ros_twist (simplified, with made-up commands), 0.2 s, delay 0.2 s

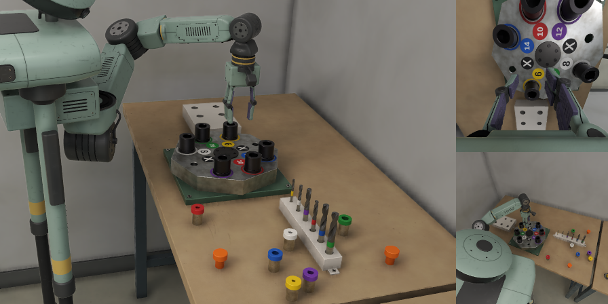R 652 8 167, 0 1 -100, -98 18 0, 50. Base. Camera -100 -1281 787, 44 78 -44, 88 -46 5

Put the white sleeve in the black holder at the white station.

twist: {linear: {x: -0.047, y: -0.231, z: -0.004}, angular: {x: 0.00, y: 0.00, z: 0.00}}
gripper: {position: 0.050}
cmd_vel: {linear: {x: 0.000, y: 0.000}, angular: {z: 0.00}}
